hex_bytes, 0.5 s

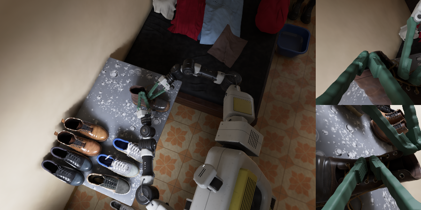R -106 1418 638, -76 36 -54, -52 -84 16, 6. L -153 1346 627, -17 -5 98, 69 71 15, 0. Camera 1540, -3 93 38, 100 4 0

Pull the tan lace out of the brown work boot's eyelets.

7CA8087FD800800800EF77FC7FD801800800800FF1
